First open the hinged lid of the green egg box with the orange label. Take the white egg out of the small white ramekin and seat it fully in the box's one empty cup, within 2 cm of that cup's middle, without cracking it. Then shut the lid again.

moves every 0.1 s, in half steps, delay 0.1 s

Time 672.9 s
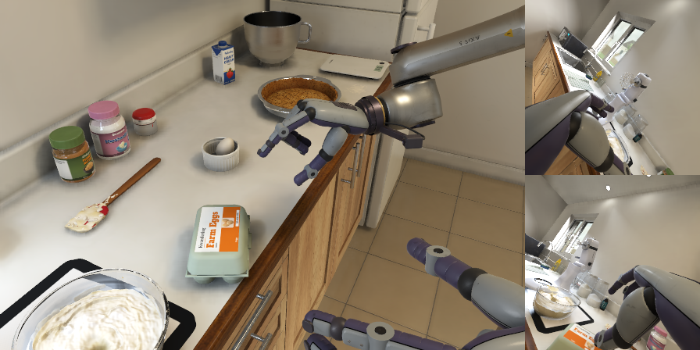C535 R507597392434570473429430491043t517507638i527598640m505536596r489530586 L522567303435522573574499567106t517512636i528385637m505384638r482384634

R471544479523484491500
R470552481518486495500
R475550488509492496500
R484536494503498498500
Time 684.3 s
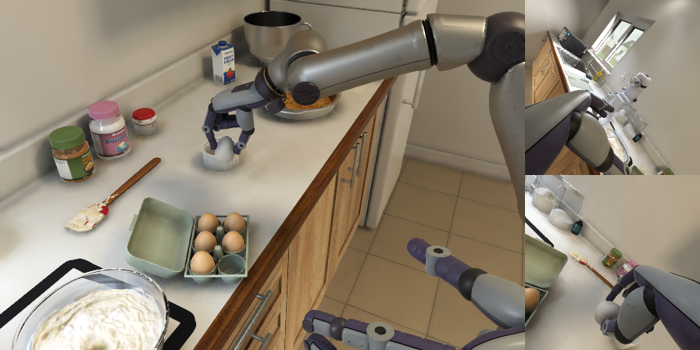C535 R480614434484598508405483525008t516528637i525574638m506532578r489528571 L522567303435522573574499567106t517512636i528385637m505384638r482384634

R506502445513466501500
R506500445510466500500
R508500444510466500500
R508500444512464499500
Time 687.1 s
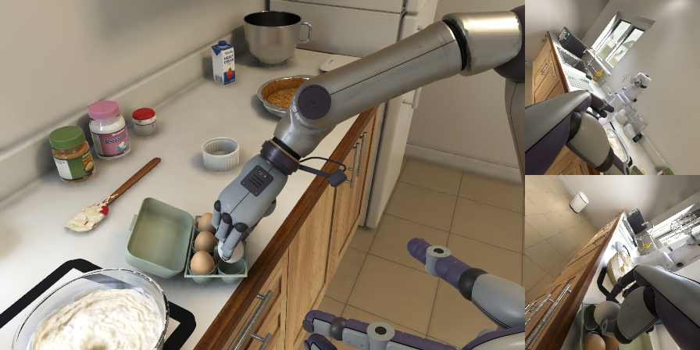C535 R487625375468594515443494418009t517528637i525574638m506532578r489528571 L522567303435522573574499567106t517512636i528385637m505384638r482384634

R499530503
R500524500499500498500
R500520500
R500516500
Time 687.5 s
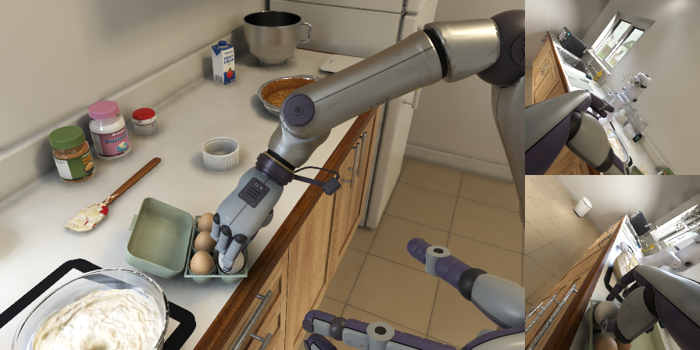C535 R487631375470595512445494417009t517528637i525574638m506532578r489528571 L522567303435522573574499567106t517512636i528385637m505384638r482384634

R500512500t503516496i498484495
Rt501505499i499495499
R500502500t500499500i500501500
Rt500499500i500502500
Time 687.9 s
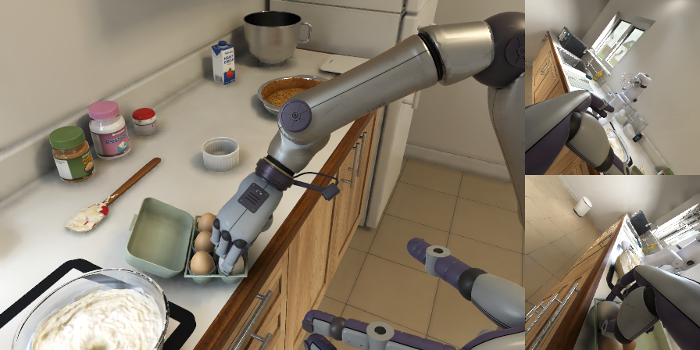C535 R487633375470595512445494417010t516527637i525575638m505532578r489528571 L522567303435522573574499567106t517512636i528385637m506384638r482384634

Rt500499500i500502500
Rt500498500i500502500
Rt500497500
R500500500
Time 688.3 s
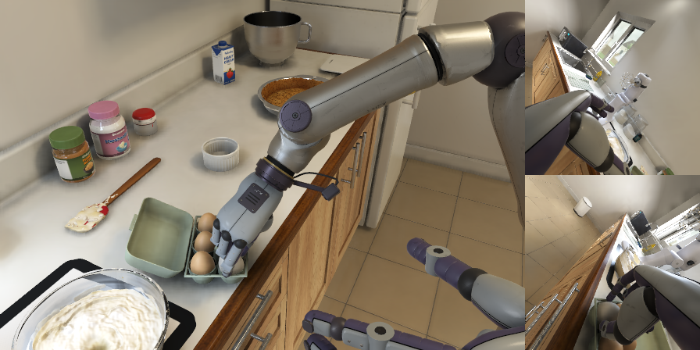C535 R487633375470595512445494417013t516525637i525577638m506532578r489528571 L522567303435522573574499567106t517512636i528385637m506384638r482384634

Ri500501500m500501507r500500506
Rm500502510r500501510
Rm500502510r500501512
Rm500503510r500502510
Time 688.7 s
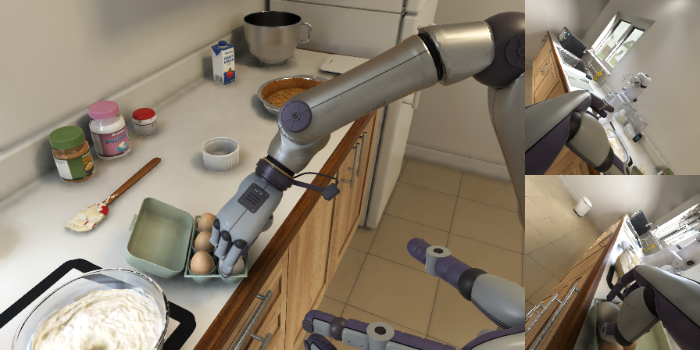C535 R487633375470595512445494417016t516523637i525579638m506533586r489529578 L522567303435522573574499567106t517512636i528385637m505384638r482384634

Rm500502509r500502507
Rm500502508r500501505
Rm500501505
R500498500m500501503
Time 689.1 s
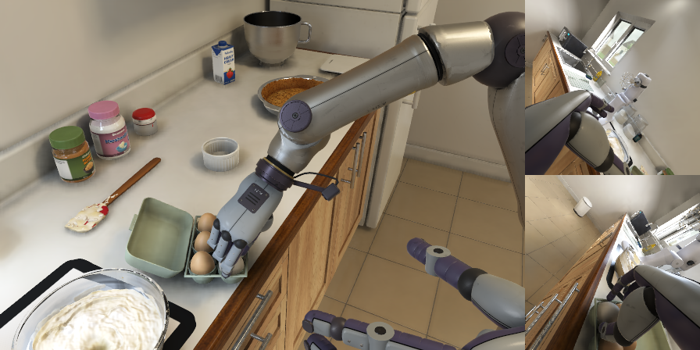C535 R487633375470595512445494417018t516523637i525579638m505536596r489530587 L522567303435522573574499567106t517512636i528385637m506384638r482384634

R500486500
R500470500
R500456500
R497446502499504498500
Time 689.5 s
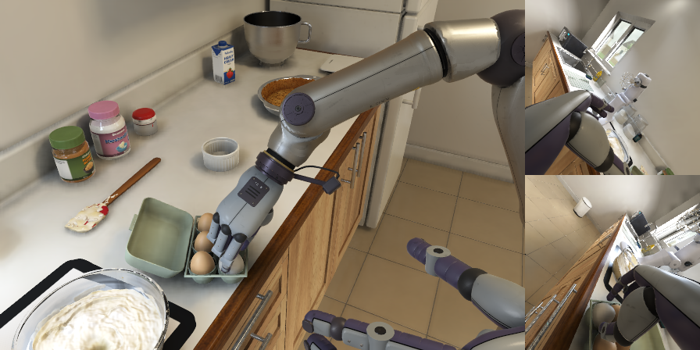C535 R487629375470595512445494417018t516523637i525579638m506536598r489530588 L522567303435522573574499567106t517512636i528385637m506384638r482384634

R486444505496510498500
R475450510493514497500
R461464517489520498500
R450480522486526497500
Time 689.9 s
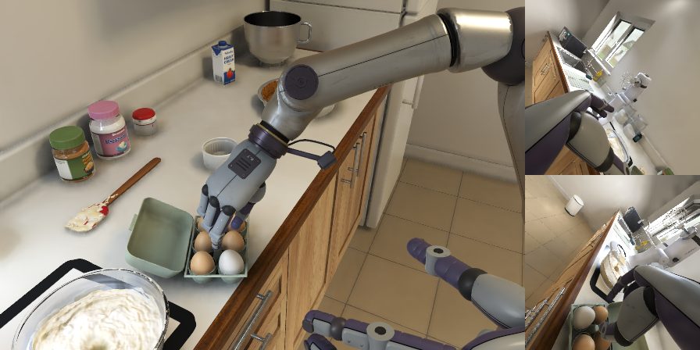C535 R483617377473596511438492422018t516523637i525579638m505536598r489530588 L522567303435522573574499567106t517512636i528385637m505384638r482384634

R442492525485528496500
R436496527485530496500
R436498527485532496500
R433498526486532497500
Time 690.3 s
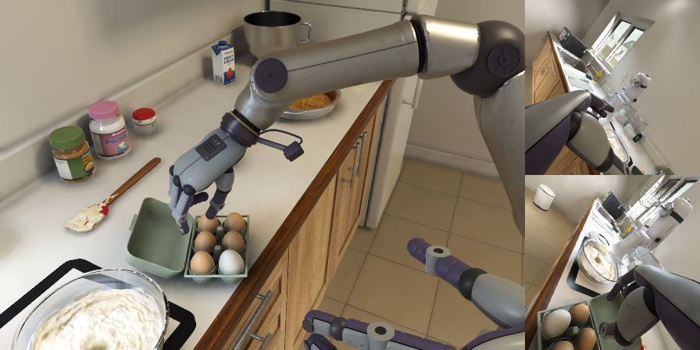C535 R470616382478597506423486438018t516523637i525579638m506536598r489530588 L522567303435522573574499567106t517512636i528385637m506384638r482384634

R433498526486532497500
R433498526485532496500
R435498525486530497500
R441500523489526498500
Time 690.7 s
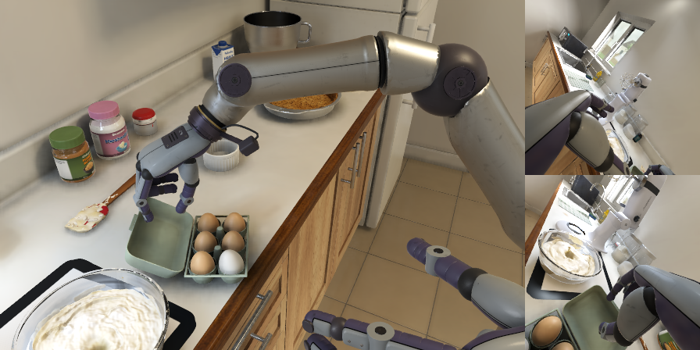C535 R456615387483599499410484460018t516523637i525579638m505536598r489530588 L522567303435522573574499567106t517512636i528385637m506384638r482384634

R447504522492518498500
R456512518494512499500
R467526513
R481536508
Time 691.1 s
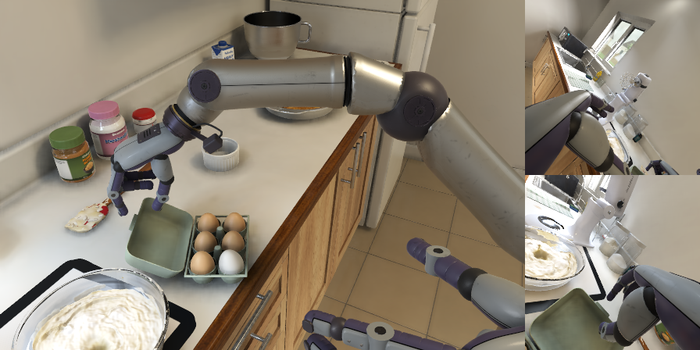C535 R444618391484599495405484473018t516523637i525579638m505536598r489530588 L522567303435522573574499567106t517512636i528385637m505384638r482384634

R491540504
R498534501
R501528502
R503520501
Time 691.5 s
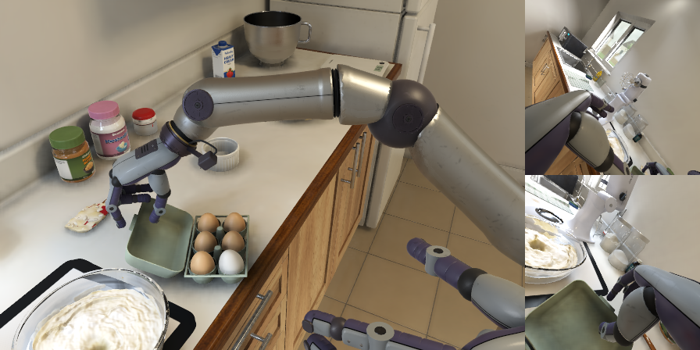C535 R443625392484599496405483473018t516523637i525579638m506536598r489530588 L522567303435522573574499567106t517512636i528385637m505384638r482384634

R502510499
hold
R500500500
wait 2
R507492500
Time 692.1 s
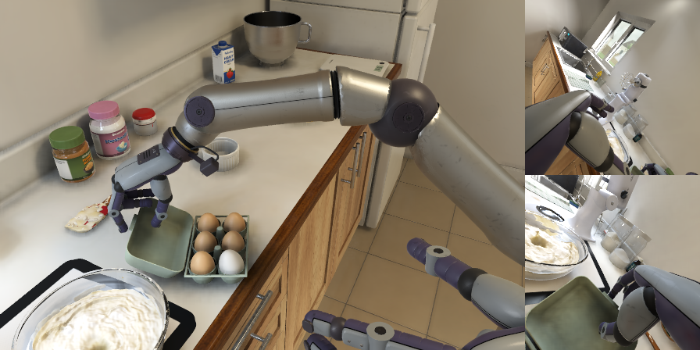C535 R444627391484599496405483473018t516523637i525579638m505536598r489530588 L522567303435522573574499567106t517512636i528385637m505384638r482384634

R514484500
R522476500
R524472500
R529464500
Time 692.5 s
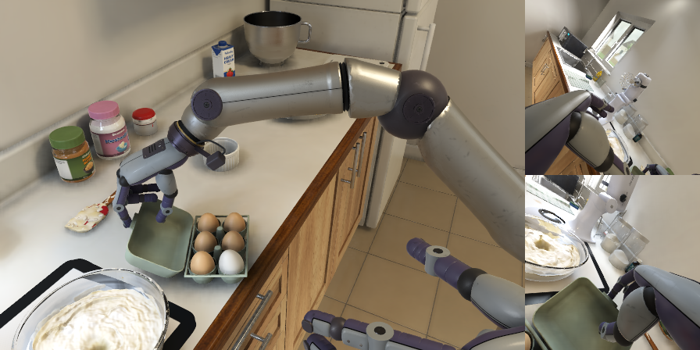C535 R448622392483599496405483473018t516523637i525579638m505536598r489530588 L522567303435522573574499567106t517512636i528385637m505384638r482384634

R536460500
R548456499
R553458500
R562462499
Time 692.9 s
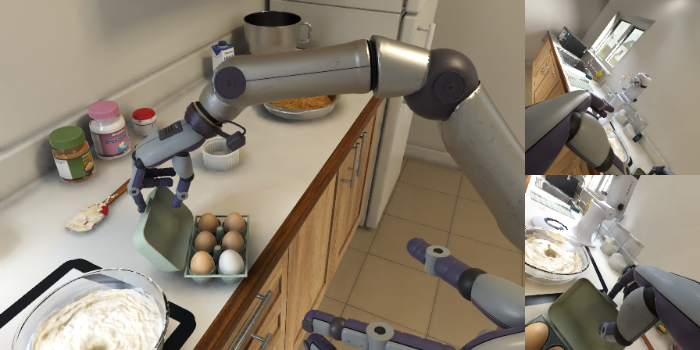C535 R456614392483599496405483473018t516523637i525579638m506536598r489530588 L522567303435522573574499567106t517512636i528385637m505384638r482384634

R568472500
R569484499
R569492499
R570504500
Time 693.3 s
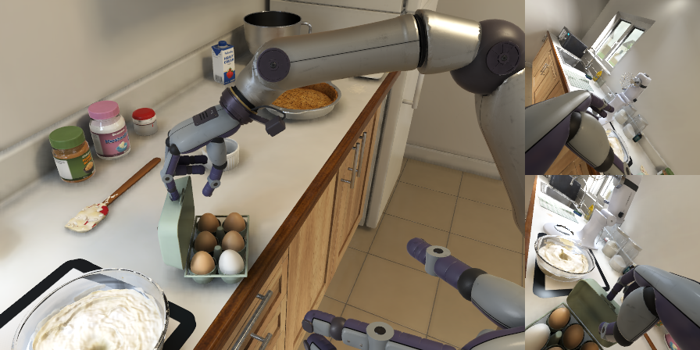C535 R470609392483598496405483473018t516523637i525579638m505536598r489530588 L522567303435522573575499567106t517512636i528385637m506384638r482384634

R569514502
R568524500
R565532499
R556538501
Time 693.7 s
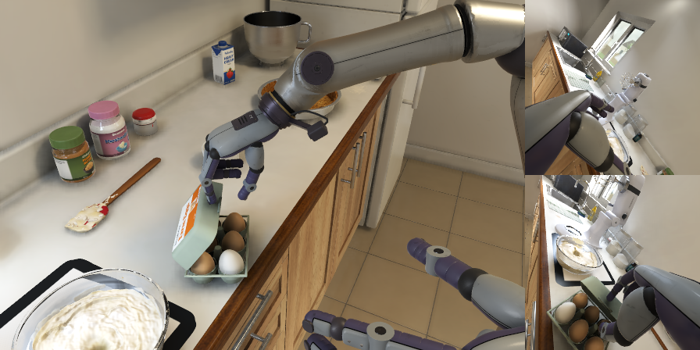C535 R485612392483598496405483473018t516523637i525578638m505536598r489530588 L522567303435522573575499567106t517512636i528385637m506384638r482384634

R549538501
R542536501i500501500
R532532500
R523528501
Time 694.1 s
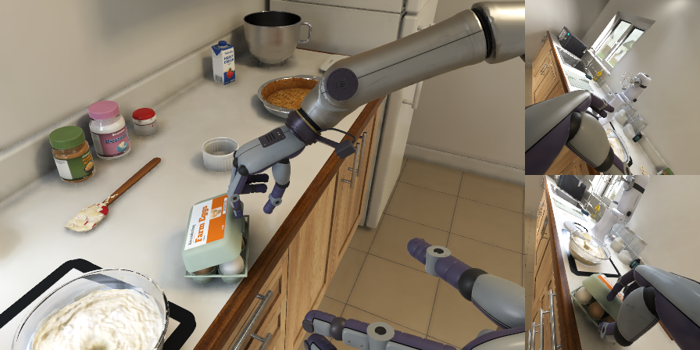C535 R496621392483599496405483473018t516523637i525579638m505536598r489530588 L522567303435522573574499567106t517512636i528385637m506384638r482384634

R517522500
R510512500
hold
hold
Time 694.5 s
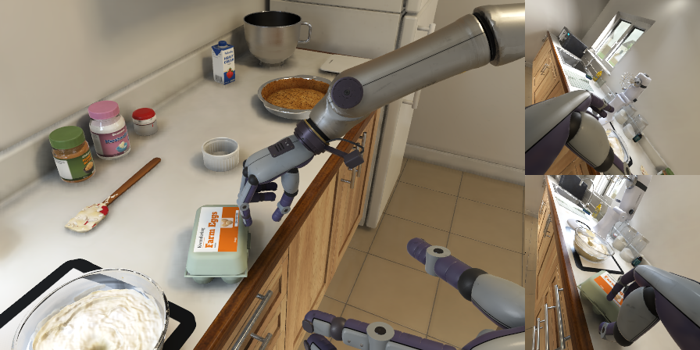C535 R499624392484599496405483473018t516523637i525579638m505536598r489530588 L522567303435522573574499567106t517512636i528385637m506384638r482384634

hold
R509490496499500503500t500498500i500502500
R520478494497500507500t500497500i500503500
R529468493496502515500t500497500i500503500
R535466491493500522500
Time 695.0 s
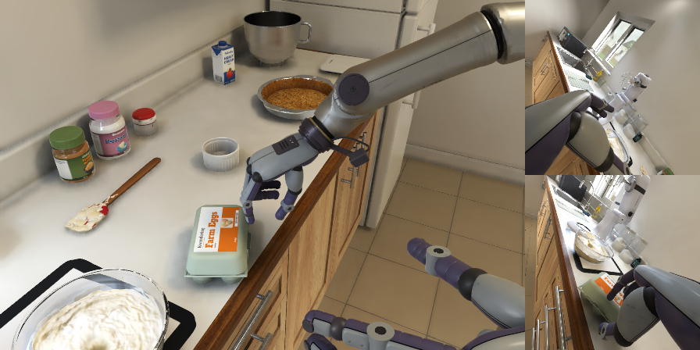C535 R500621391481598495406481473020t516522637i525580638m506536598r489530588 L522567303435522573574499567106t517512636i528385637m505384638r482384634

R538464491492500527500t500497500i500503500
R538462491492500527500i500502500
R538462491492498527500t500496500i500504500
R535466491491498526500t500498500i500502500
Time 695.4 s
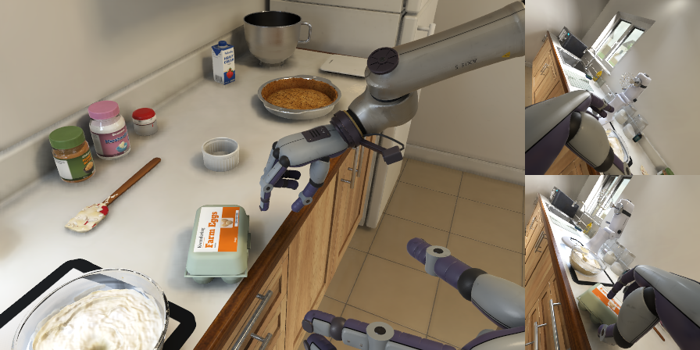C535 R508613389463593490411462475025t516519637i525584638m505536598r489530588 L522567303435522573575499567106t517512636i528385637m505384638r482384634

R532466493492500524500t500496500i500504500
R529468493495500521500t500498500i500502500
R524474493496498515500t500496500i500504500
R517480493
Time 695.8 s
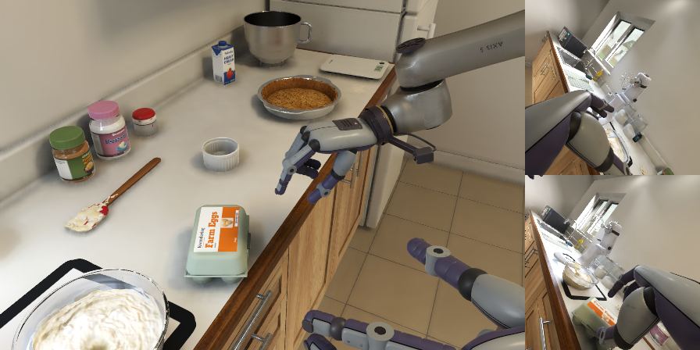C535 R514606387447584486419446478030t516515637i526587638m506536598r489530588 L522567303435522573575499567106t517512636i528385637m506384638r482384634

R509488496t501497500
R503496498498500501500
hold
hold
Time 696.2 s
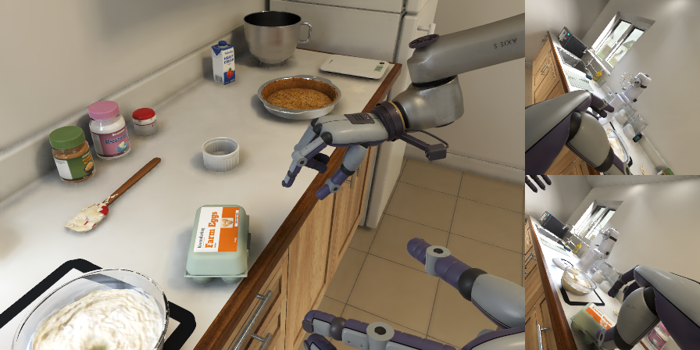C535 R516603387445582484421442478034t516512637i526590638m505536598r489530588 L522567303435522573574499567106t517512636i528385637m505384638r482384634

hold
hold
hold
hold
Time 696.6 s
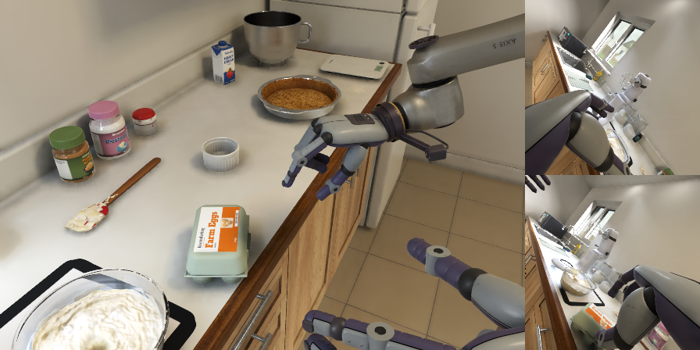C535 R516603387445582484421442478034t517512637i526590638m505536598r489530588 L522567303435522573574499567106t517512636i528385637m505384638r482384634

hold
hold
hold
hold
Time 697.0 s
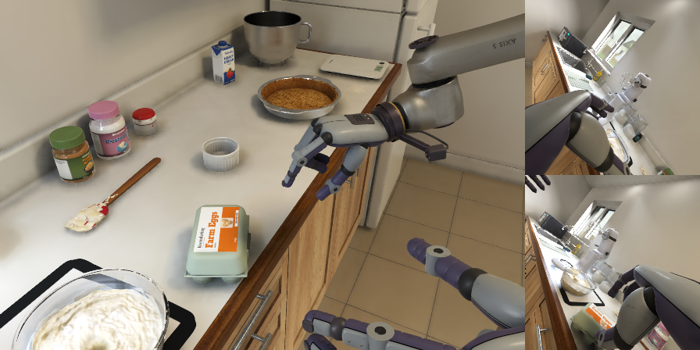C535 R516603387445582484421442478034t517512637i526590638m506536598r489530588 L522567303435522573574499567106t517512636i528385637m505384638r482384634

done
